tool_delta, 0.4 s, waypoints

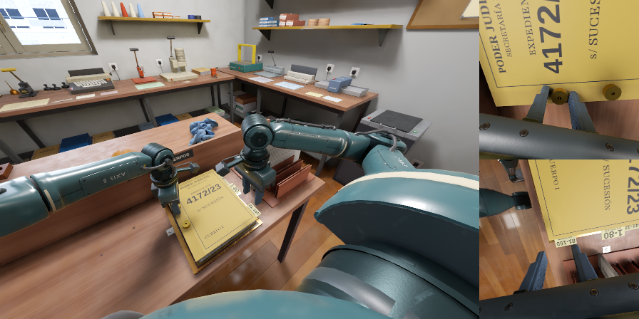R 37 379 314, 1 100 0, -61 0 79, 40. L -211 461 335, -1 100 1, 33 1 -95, 32. Base. Head -35 38. Camera 509, 0 62 79, 100 0 0

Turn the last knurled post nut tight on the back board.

R500500500 L500500499501500398500 B500500500
